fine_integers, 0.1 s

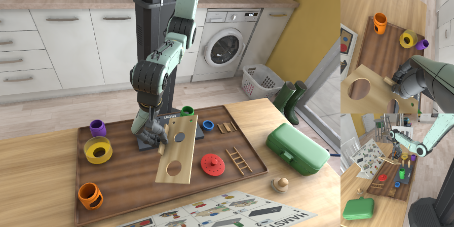R 400 -386 137, 41 45 -80, -66 -46 -59, 3, tips 20 44 149, 31 65 150, 8 66 150, -13 51 67. Base. Camera 668 -625 659, -49 48 -73, 63 77 9
39987,-38614,13702,-22477,11135,-2303,281,1962,4391,14852,3116,6549,15022,798,6615,14974,-1345,5075,6740,0,0,0

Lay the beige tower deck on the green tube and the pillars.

39719,-37998,15019,-23486,7619,-2172,0,2159,6405,14131,2874,5556,14624,719,5753,14545,-1342,5030,6805,4,0,-1
